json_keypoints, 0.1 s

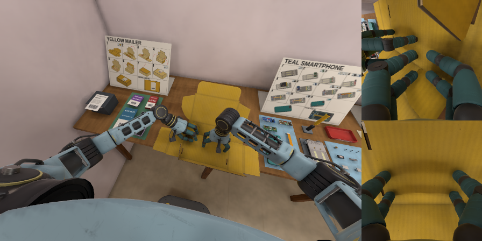R 437 -88 13, 0 0 -100, 4 100 0, 89, tips 18 -53 131, 19 53 131, -19 54 131, -19 -53 131. L 450 22 32, -3 -77 -64, 3 64 -77, 12, tips 18 14 131, 19 -15 131, -19 -14 131, -19 14 131. Base. Head 12 55. Camera 128 24 629, 56 11 -82, 21 -98 1
{"right": {"points": [436.9, -88.0, 132.9, 434.6, -142.7, 13.0, 438.9, -33.4, 12.9], "thumb": [18.4, -52.8, 131.2], "index": [18.6, 52.8, 131.0], "middle": [-18.6, 53.6, 131.0], "ring": [-18.6, -52.9, 131.0]}, "left": {"points": [454.4, 113.7, 109.3, 450.9, 32.2, 19.8, 449.9, 11.4, 44.6], "thumb": [18.4, 14.0, 131.0], "index": [18.6, -14.5, 131.0], "middle": [-18.6, -13.7, 130.7], "ring": [-18.6, 14.1, 131.4]}, "base": [0.0, 0.0, 0.000], "head": [0.209, 0.959]}

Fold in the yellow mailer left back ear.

{"right": {"points": [435.1, -90.0, 121.3, 433.7, -145.3, 1.2, 437.5, -34.3, 1.4], "thumb": [17.7, -53.7, 131.9], "index": [18.6, 53.7, 132.0], "middle": [-18.6, 52.7, 131.5], "ring": [-18.6, -51.5, 131.3]}, "left": {"points": [463.2, 98.5, 109.2, 459.8, 17.0, 19.8, 458.8, -3.7, 44.6], "thumb": [18.5, 14.5, 131.2], "index": [18.6, -14.5, 131.1], "middle": [-18.6, -14.0, 131.4], "ring": [-18.6, 14.3, 131.5]}, "base": [0.1, 0.2, 0.000]}
